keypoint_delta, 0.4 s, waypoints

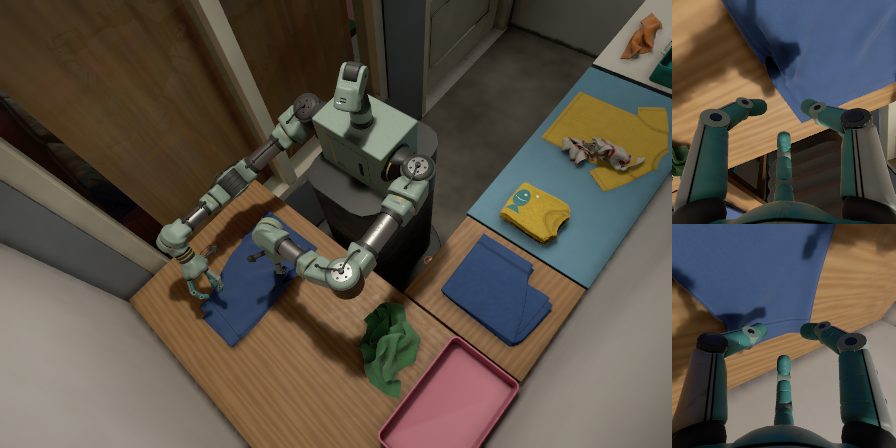R -651 1304 451, 30 83 -47, 28 -55 -79, 44, tips 0 -30 147, 26 15 147, -26 15 147. L -385 1274 536, -6 100 6, -78 -9 62, 45, tips 0 30 147, 26 -16 146, -26 -15 147. Base. Camera 2204, -14 88 45, 99 16 0

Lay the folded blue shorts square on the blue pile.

R502500500497502504500497497t500500500i500500500m500500500 L501500499502501498495500504t500500500i500500500m500500500 B480526495
